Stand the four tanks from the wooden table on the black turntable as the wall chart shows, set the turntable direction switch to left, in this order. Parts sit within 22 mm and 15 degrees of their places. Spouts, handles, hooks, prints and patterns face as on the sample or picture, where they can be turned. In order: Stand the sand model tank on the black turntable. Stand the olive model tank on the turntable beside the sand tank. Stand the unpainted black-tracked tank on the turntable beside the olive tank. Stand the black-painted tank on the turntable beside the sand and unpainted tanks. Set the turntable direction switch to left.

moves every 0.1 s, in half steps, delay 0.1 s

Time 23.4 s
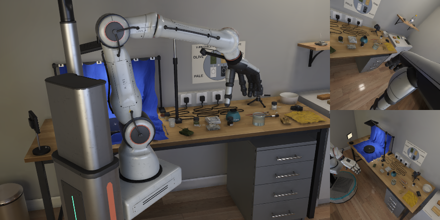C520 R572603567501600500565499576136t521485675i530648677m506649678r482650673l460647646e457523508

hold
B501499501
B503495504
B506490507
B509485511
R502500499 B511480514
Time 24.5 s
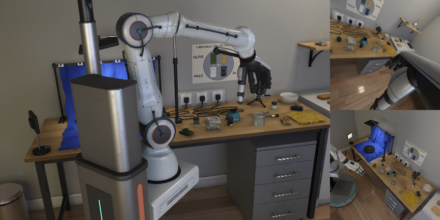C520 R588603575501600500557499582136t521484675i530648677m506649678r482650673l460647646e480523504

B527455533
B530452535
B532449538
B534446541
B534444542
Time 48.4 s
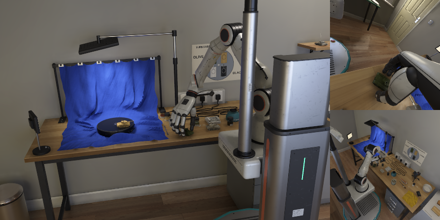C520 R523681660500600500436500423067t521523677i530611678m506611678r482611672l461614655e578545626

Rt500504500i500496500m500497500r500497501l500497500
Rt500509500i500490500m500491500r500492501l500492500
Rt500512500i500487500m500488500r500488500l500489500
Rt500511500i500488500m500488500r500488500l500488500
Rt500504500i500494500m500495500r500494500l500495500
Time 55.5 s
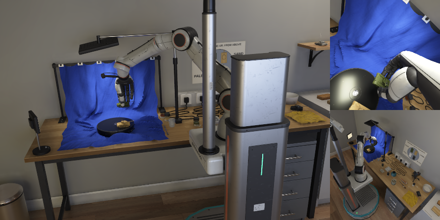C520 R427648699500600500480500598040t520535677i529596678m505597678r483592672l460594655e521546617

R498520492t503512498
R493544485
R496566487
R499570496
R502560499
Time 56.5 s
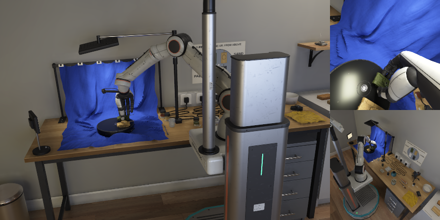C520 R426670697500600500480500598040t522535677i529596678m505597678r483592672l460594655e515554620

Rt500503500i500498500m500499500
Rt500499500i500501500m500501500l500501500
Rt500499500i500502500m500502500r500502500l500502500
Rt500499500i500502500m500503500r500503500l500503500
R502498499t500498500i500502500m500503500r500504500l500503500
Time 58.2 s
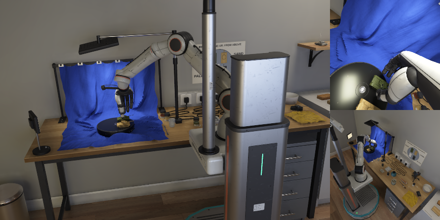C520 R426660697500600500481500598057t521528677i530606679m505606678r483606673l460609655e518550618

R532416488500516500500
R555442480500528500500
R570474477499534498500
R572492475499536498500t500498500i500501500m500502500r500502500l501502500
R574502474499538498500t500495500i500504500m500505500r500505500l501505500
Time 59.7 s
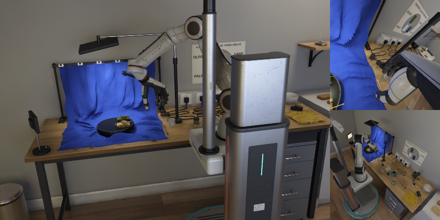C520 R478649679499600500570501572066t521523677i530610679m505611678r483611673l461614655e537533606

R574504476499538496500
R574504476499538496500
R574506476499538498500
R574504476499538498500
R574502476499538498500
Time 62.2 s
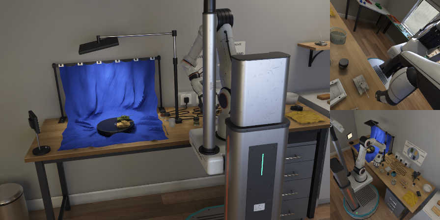C520 R553656667500600500554500416066t521523677i530610679m505611678r483611673l461614655e561529617

R516506518500536500500
R515506520500534500500
R514506518500534500500
R513506513501530502500
R509502510503522501500
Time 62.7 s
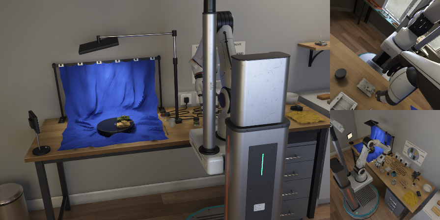C520 R557658672500600499526499403066t521523677i530610679m505611678r483611673l461614655e563531623

R506502506502514499500
hold
hold
hold
R514518506t500503500i500498500r500496500l500496500
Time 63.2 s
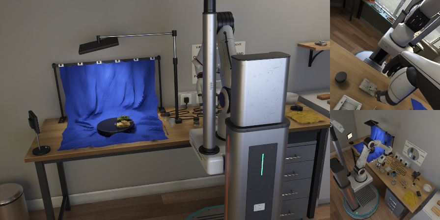C520 R558659673500600500518500402066t521523677i530610679m505611678r483611673l461614655e565532625

R526540510t500507499i500496499m500499499
R529562512501500502500t500503500m500498500r500498500l499500500
R521570508t500502500m500499500r500499500l500499500
R514566504t500505499i500497500m500498500l500499500
R504554501t500499500i500501500m501500500
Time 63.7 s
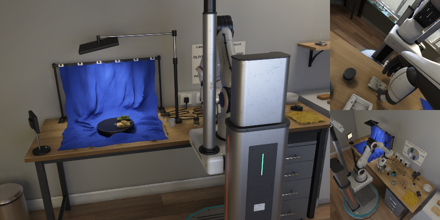C520 R563675676500600500517500402057t521529676i530605678m505609678r483607673l461610655e565538635

R501540497i500501500m500497500
R499528498m500498500
R499514498
hold
hold
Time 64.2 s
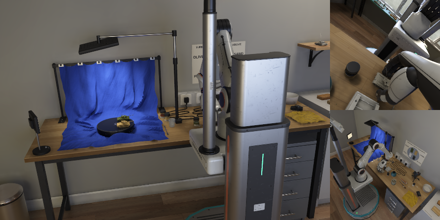C520 R563682676500600500517500402059t521527677i530606678m506607678r483607673l461610655e564541639

Rt500503500i500498500m500498500r500497500l500498500
Rt500508500i500492500m500492500r500492500l500493500
Rt500512500i500489500m500489500r500488500l500489500
Rt500501500i500501500m500501500r500496500l500495500
Rt500504499i500499500m500500499r500496500l500496500
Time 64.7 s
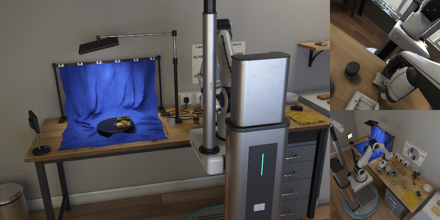C520 R563681676499600500517500402043t521534677i530599678m506599678r483597673l461601655e564541639

Rt501509498i500497499m500499499
Rt501513498i500492499m500495500l500497500
Rr500498499
Ri500493499l500498500
Rt500511498i500492499m500496499l500498500
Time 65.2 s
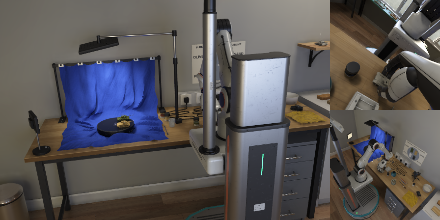C520 R563681676499600500517500402040t522537676i530599678m506599678r483595672l461597655e564541639

Rr500499500
hold
hold
R502500499
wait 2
R500482500
R500460500
R501438497
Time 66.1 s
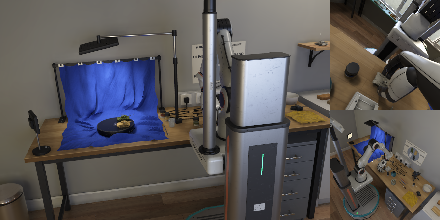C520 R563677676499600500518500402040t521537676i530598678m506598678r483595672l461596655e565539637

R501428497
R500430500
R500440500
R501456497
R501472497
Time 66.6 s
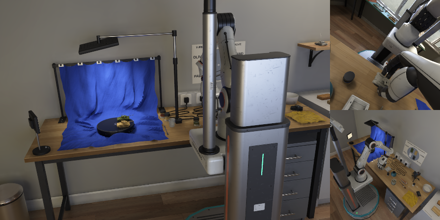C520 R563662676499600501518501402040t521537676i530598678m506598678r483595672l461596655e566534628

R500486500
R500496500
hold
hold
R494496494500490500500
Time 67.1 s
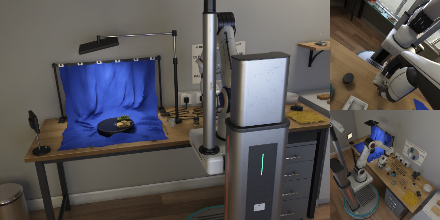C520 R563659676499600500518500402040t521537676i530598678m506598678r483595672l461596655e567533626

R486492488500480500500
R477490482499470498500
R475488481499464498500
R472488478500462500500
R472488479500464500500
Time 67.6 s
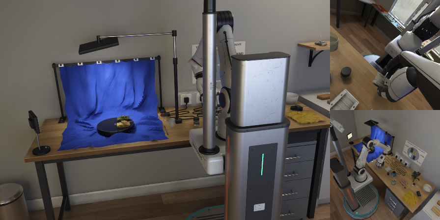C520 R557657672500600500545500411040t521537676i530598678m506598678r483595672l461596655e562530620

R474488479498464501500
R472488479498462501500
R472488478500462500500
R472488479500462500500
R474488479500464500500
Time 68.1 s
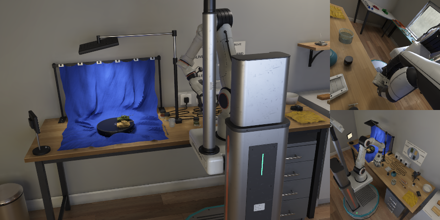C520 R550654666500600500571500430040t521537676i530598678m506598678r483595672l461596655e560528614

R473488481500464500500
R467490483500462500500
R459490490500462500500
R450492495498464501500
R440492503499464503500
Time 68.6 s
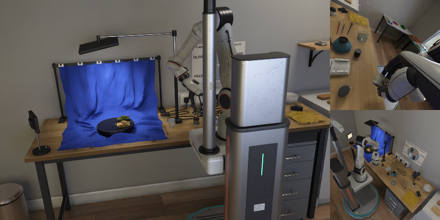C520 R539651663501600500593499463040t521537676i530598678m506598678r483595672l461596655e557526605

R434494509501462502500
R428496513501462502500
R425498516500464500500
R421498517501464502500
R418498518501462502500
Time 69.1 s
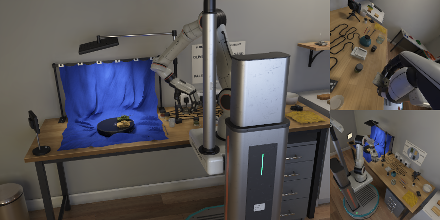C520 R518651666501600500600499498040t521537676i530598678m506598678r483595672l461596655e549528606

R416496521501462502500
R414496521501462502500
R416496521501462504500
R416498521499462504500
R416498521499462504500
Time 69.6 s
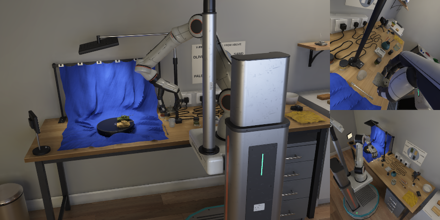C520 R495650672501600499594499533040t521537676i530598678m506598678r483595672l461596655e538532608

R416496521501462504500
R416496521501462502500
R416496521501462502500
R415496523501462504500i499493498r500500501
R414496521501462504500
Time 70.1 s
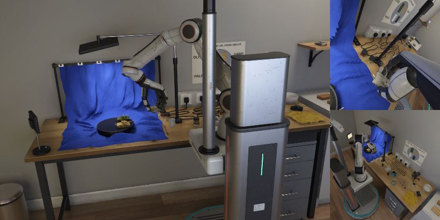C520 R471650678501600499576499565040t521537676i530598678m506598678r483596673l461596655e529538609

R416496521501462504500
R416496521501462504500r500498500
R417496523501462504500
R417496523501462504500
R415496523501460504500
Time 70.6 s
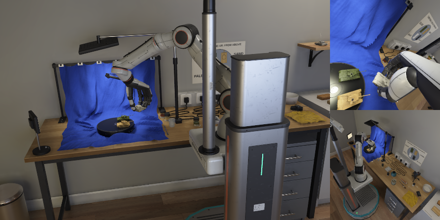C520 R449650683501600499551500586040t521537677i529598678m505598678r482595673l461596655e522543610

R417496523501462504500
R414496521501462504500
R414496521501462504500
R417494523501462504500
R417494523499462504500
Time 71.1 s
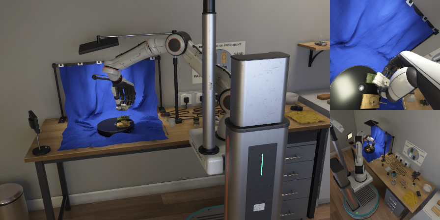C520 R423649689502600500513500599040t521537677i529598678m505598678r482595673l461596655e512553614

R419496522499462504500
R425496522501466504500
R433496520501470504500
R450494514501476504500
R468496510499484504500
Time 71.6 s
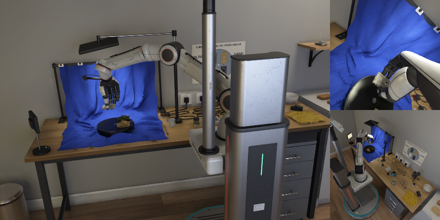C520 R404649694502600500483500599040t521537677i529598678m505598678r482595673l461596655e505564618

R485494507
hold
hold
hold
R502498499503500501500
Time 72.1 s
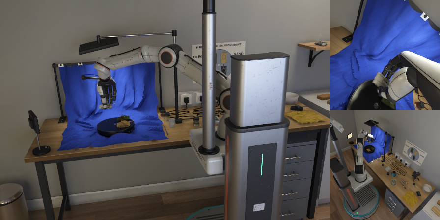C520 R401649695500600499480501598040t521537677i529598678m505598678r482595673l461596655e505566619

Rm501496498
R503510495
R501530489500498500500
R500554487
R501568491
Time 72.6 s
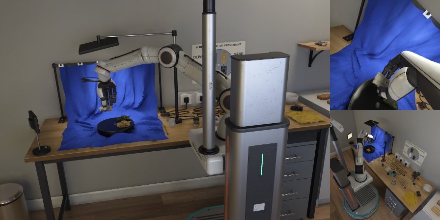C520 R401656693500600500479500598040t521537677i529598678m506598677r482595673l461596655e504567618

R503566497
R502552499
R502538499
R502526499
R504516499
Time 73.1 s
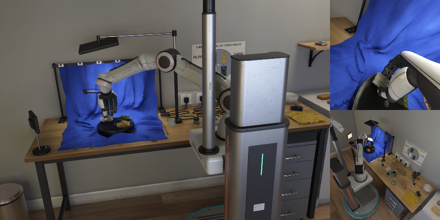C520 R401670693500600500479500598040t521537677i529598678m506598677r482595673l461596655e502571620

R502508499
Rt500506499i500497500m500498500
R501500497t499500500i500499500m500500501r500500501
Rt500499500i500501500m500501500r500501500l500501500
Rt500499500i500502500m500502500r500502500l500502500
